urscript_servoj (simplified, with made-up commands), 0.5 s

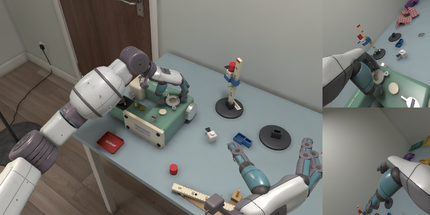R joints 100 37 -32 139 9 -103 126, 710 -155 450, 87 47 -15, 49 -86 13, 119, tips 21 -14 152, 30 130 154, 6 130 155. L joints 108 35 -44 65 72 -73 -17, 994 270 122, 6 -6 -100, -81 58 -8, 60, tips 21 -17 153, 34 -98 155, 9 -98 155. Torso joints 267. Base. Camera 314 -179 931, 55 41 -72, 58 -82 -2
right: servoj([1.7433, 0.6468, -0.5610, 2.4217, 0.1515, -1.7987, 2.1931])
right: rq_move(0)
right: set_thumb([0.021, -0.014, 0.152])
right: set_index([0.030, 0.130, 0.154])
right: set_middle([0.006, 0.130, 0.155])
left: servoj([1.8764, 0.6045, -0.7704, 1.1323, 1.2587, -1.2713, -0.3037])
left: rq_move(126)
left: set_thumb([0.021, -0.017, 0.153])
left: set_index([0.034, -0.098, 0.155])
left: set_middle([0.009, -0.098, 0.155])
set_torso([0.267])
set_base([0.000, 0.000, 0.0000])

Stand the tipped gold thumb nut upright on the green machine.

left: servoj([1.8849, 0.6035, -0.7690, 1.1314, 1.2591, -1.2796, -0.3015])
left: rq_move(106)
left: set_thumb([0.021, -0.013, 0.153])
left: set_index([0.034, -0.102, 0.155])
left: set_middle([0.009, -0.103, 0.155])
set_base([0.000, 0.000, -0.0002])
